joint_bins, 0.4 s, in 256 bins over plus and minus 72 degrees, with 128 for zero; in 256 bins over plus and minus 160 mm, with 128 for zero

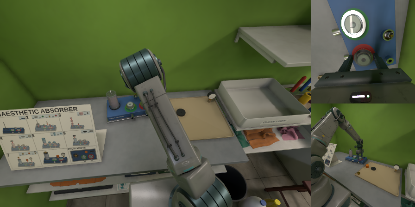R joints -29 47 -25 90 25 49 89, 616 117 70, 0 0 -100, 100 -8 0, 64. Torso joints 592. Base. Camera 2 139 723, 67 -10 -73, -15 -99 0

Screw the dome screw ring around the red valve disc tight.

141 125 147 128 110 125 63 148 128 128 128 128
